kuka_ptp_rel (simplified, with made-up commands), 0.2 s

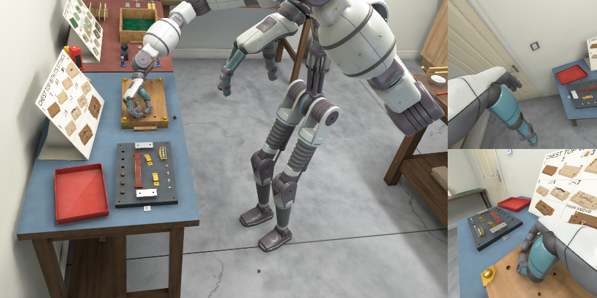R joints 58 61 -77 87 124 -28 -14, 653 -271 846, -18 62 -76, 96 27 -1, 1, tips 24 41 134, 27 70 135, 9 55 85. L joints 90 65 -42 103 73 -98 29, 646 427 1415, 0 0 -100, -100 0 0, 119, tips 21 14 152, 30 -130 154, 6 -130 154. Torso joints 555. Base. Camera 1181 1109 1906, -45 -63 -64, -86 51 10

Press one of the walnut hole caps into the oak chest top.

R: GRIP(2.7)
R: SET_thumb({thumb_x 0.0, thumb_y -2.0, thumb_z 0.0})
R: SET_index({index_x 0.0, index_y 2.0, index_z 1.0})
